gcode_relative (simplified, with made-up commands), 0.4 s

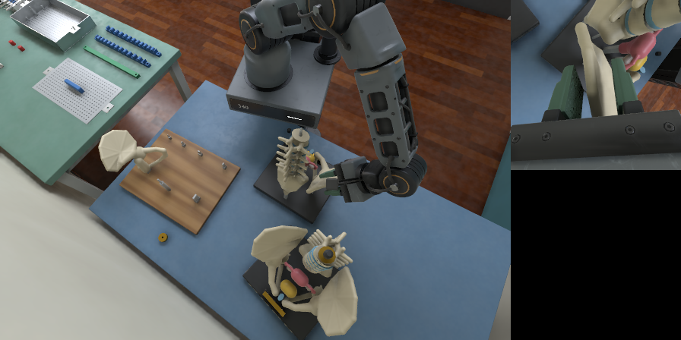R 378 266 227, -3 -63 -78, -73 -52 44, 34. Base. Camera 655 202 868, -36 -19 -91, -31 95 -7

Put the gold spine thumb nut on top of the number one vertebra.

G91 G1 X0.3 Y3.5 Z4.8 A0.0 B0.0 C0.0 S45.4
